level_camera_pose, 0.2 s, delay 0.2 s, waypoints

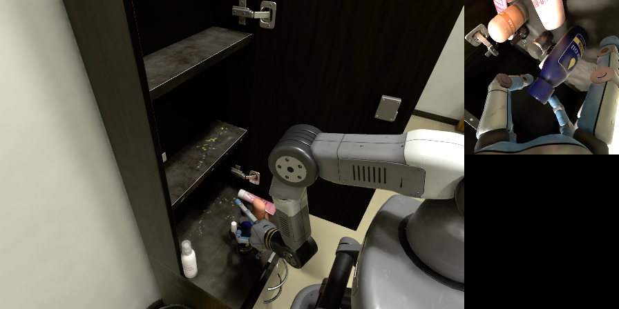R 49 730 525, -49 57 66, -80 0 -60, 38, tips 0 -27 122, 95 0 109, 0 24 122, -92 0 112. Camera 854, 1 64 77, 100 -1 0
R512682381451557566420500440038t500500500i500500500m500500500r500500500

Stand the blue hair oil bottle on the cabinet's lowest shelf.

R512682381451557566420500440018t500507501m500493501r497500497
